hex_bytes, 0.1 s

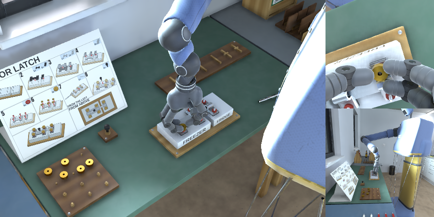R 74 1037 955, 0 100 0, -96 0 -26, 11, tips 0 -19 158, 15 14 160, -15 15 160. Base. Camera 1111, 1 71 71, 100 -1 0

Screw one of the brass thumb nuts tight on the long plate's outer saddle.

800800800800800800EB68007E67F3800826800800819800800800800
